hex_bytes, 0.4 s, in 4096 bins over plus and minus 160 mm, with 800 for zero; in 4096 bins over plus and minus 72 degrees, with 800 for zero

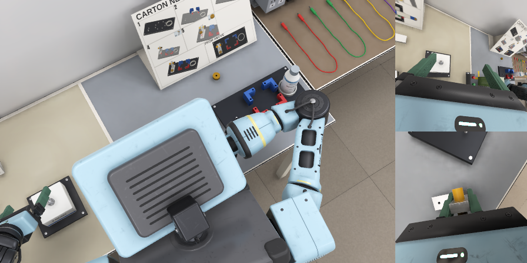R 70 1301 454, 13 93 35, 93 1 -37, 30. L -436 1043 233, -3 64 77, 87 -36 33, 110. Base. Camera 1331, 0 93 38, 100 0 0

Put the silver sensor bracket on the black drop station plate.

8E47EC6AE8387FE769FFF800800800800800800000800800800
